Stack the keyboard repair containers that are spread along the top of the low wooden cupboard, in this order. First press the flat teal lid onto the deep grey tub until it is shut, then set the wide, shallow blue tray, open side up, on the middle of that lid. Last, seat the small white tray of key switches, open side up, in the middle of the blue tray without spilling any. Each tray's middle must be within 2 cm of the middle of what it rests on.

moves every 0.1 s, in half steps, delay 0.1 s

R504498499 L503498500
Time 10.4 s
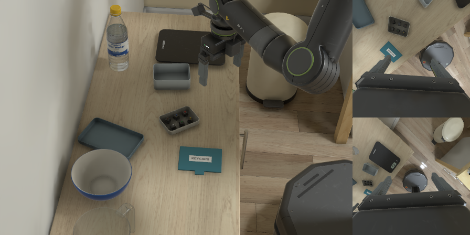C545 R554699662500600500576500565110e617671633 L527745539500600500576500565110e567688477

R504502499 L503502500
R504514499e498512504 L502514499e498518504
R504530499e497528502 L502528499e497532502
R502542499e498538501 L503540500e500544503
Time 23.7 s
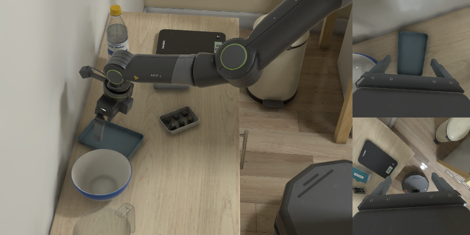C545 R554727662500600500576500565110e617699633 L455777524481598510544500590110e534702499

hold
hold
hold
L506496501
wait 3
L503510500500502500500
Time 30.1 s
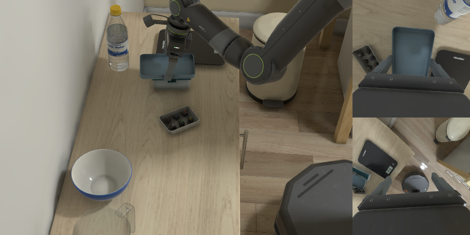C545 R554727662500600500576500565110e617698633 L493776584479598499496500600099e553727528

L514522520
L507520507
L504514499500500500511
L502506499
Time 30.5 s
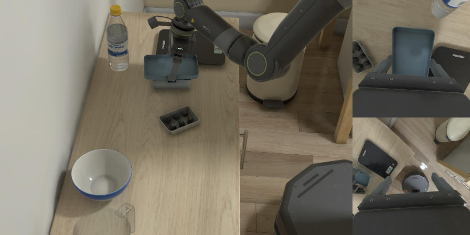C545 R554727662500600500576500565110e617698633 L496781587479598499496500600099e557729533

L503500500
hold
hold
hold
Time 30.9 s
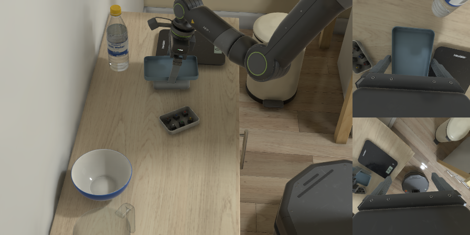C545 R554727662500600500576500565110e617698633 L496781587479598499496500600110e557729533

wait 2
L502480499
L503460498500502500500
L504444488502508499500
L506442474500518497500
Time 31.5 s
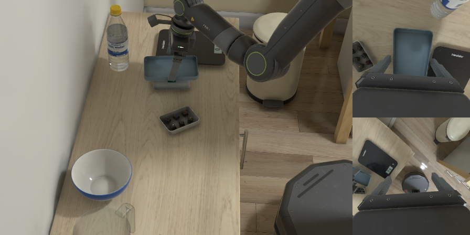C545 R554727662500600500576500565110e617698633 L496777587479598499496500600110e556729533

L508466463499528496500
L509494454498534494500
L510508449499536491500
L509510450499536491500
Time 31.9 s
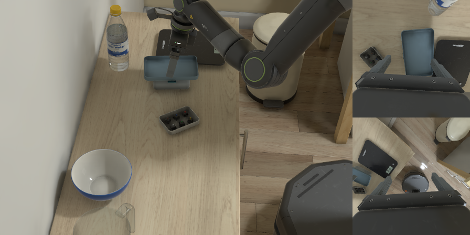C545 R554727662500600500576500565110e617698633 L497770580482598503515500599110e553727522

L509508450498536494500
L510508449498536494500
L509508447497536495500
L509508447497536495500
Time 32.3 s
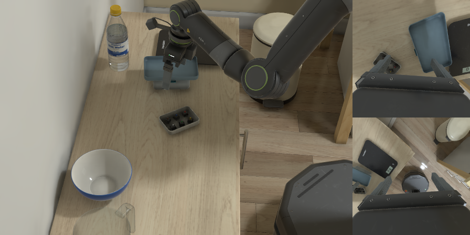C545 R554727662500600500576500565110e617698633 L498773568489599505542500591110e552724510

L510508449495536493500
L510508449495536493500
L509508447495536496500
L509508447495536496500
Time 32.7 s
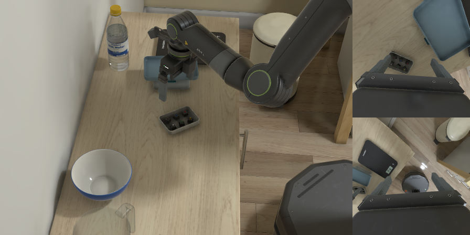C545 R554727662500600500576500565110e617698633 L500775558494600505563500578110e552720500

L509508450494534495500
L507508454495530496500
L506504467496522498500
L505502477497514500500
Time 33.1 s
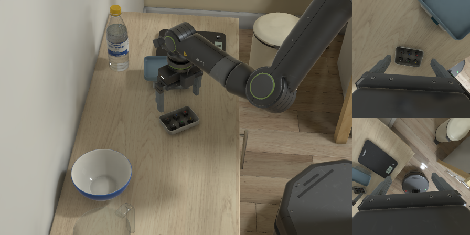C545 R554727662500600500576500565110e617698633 L501777546499600502583500556110e553716492

L505500489499508498500
hold
hold
L502510499498500501500
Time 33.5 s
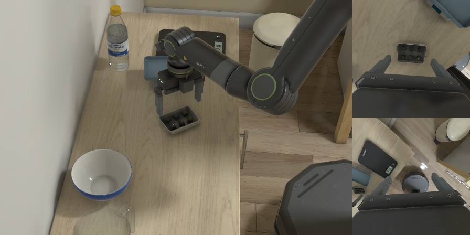C545 R554727662500600500576500565110e617698633 L502778543500600501587499550110e553715490

L503526498500502503500
L504538499
L503542498498502501500
L502540499
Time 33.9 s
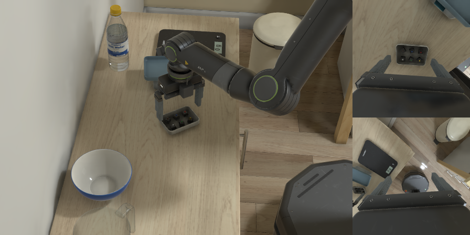C545 R554727662500600500576500565110e617698633 L502783543499600500587500549110e555718492

L501536502
L503526500
L502516499
hold
